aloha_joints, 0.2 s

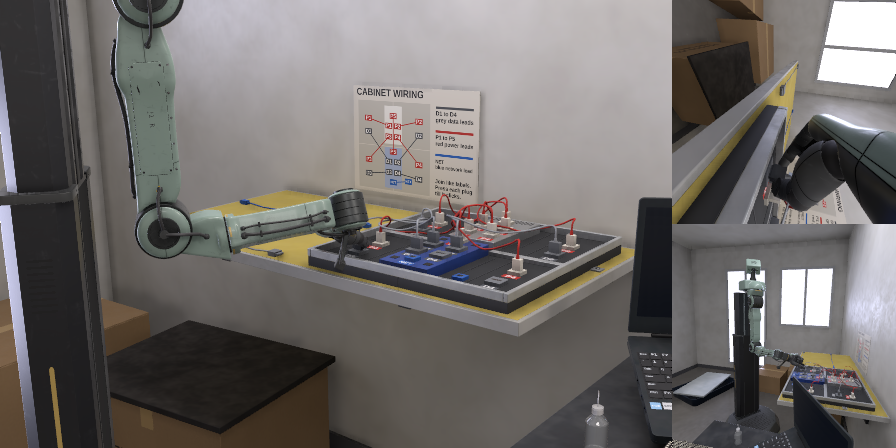R joints -3 -6 103 68 -83 -145, 473 240 52, 63 59 -51, -64 76 9, 7, tips 18 37 148, 21 74 150, 9 54 76, -13 51 68. Torso joints 731. Base. Camera 161 -1481 531, 15 96 -24, 99 -16 -2
[-0.051, -0.103, 1.806, 1.188, -1.456, -2.538, 0.06, 0.018, 0.037, 0.148, 0.021, 0.074, 0.150, 0.009, 0.054, 0.076, -0.013, 0.051, 0.068, 0.731, 0.000, 0.000, 0.000]

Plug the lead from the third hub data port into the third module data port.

[-0.052, -0.098, 1.773, 1.191, -1.449, -2.550, 0.00, 0.026, 0.076, 0.131, 0.029, 0.035, 0.131, 0.009, 0.054, 0.076, -0.013, 0.051, 0.067, 0.730, 0.000, 0.000, 0.000]
